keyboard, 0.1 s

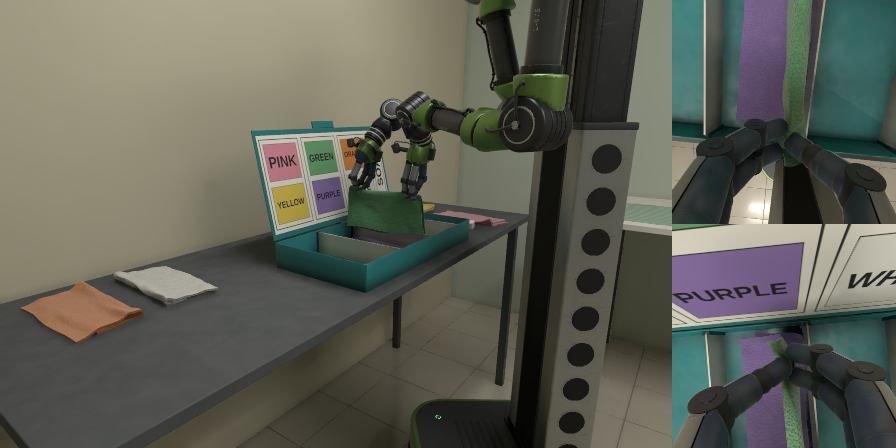R 64 211 1364, -26 94 22, 63 -1 78, 0, tips 0 -2 141, 12 10 144, -12 11 145. L 212 212 1246, -13 99 8, 62 2 79, 0, tips 0 9 144, 12 -5 147, -12 -7 147. Base. Camera 399, 0 23 97, 100 0 0

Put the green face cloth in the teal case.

R> d2 f6 w3 L> d2 f6 w3
